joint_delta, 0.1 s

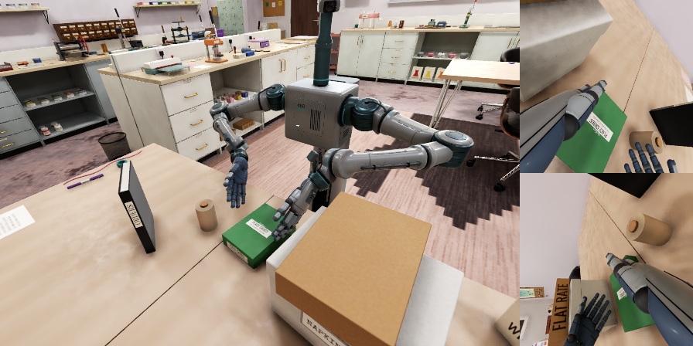R joints 65 57 100 121 12 15 1, 531 41 1013, 12 97 22, 83 2 -56, 26, tips 56 104 74, 27 140 92, 4 150 97, -18 141 93, -40 121 80. L joints 69 78 110 122 64 45 -70, 561 149 991, 30 -90 -32, -70 -43 57, 26, tips 55 -104 75, 27 -140 92, 4 -150 97, -18 -141 92, -40 -121 80. Torso joints 762. Camera 979 507 1459, -61 -57 -55, -66 75 -6

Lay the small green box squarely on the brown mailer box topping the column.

R481495507493492493508501i499500501m500499501r500500500l500500500 L496501498500492492517499t500500500i499501501m500501500r500500500l500500500
